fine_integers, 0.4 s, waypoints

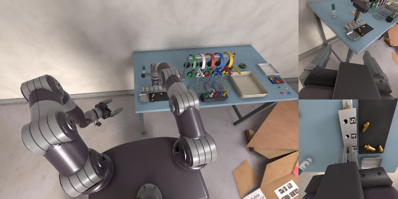R 630 -167 59, 10 0 -100, -99 2 -10, 7. L 444 138 148, 56 -69 -45, -79 -62 -3, 94. Camera 13 -12 841, 53 -10 -84, -18 -98 0
62952,-16718,5903,-21523,21867,-1073,739,44405,13758,14838,21099,-10463,13213,9400

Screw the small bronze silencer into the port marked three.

62882,-16692,5791,-9180,29025,-440,22,44358,13726,14871,21073,-10516,13199,9400
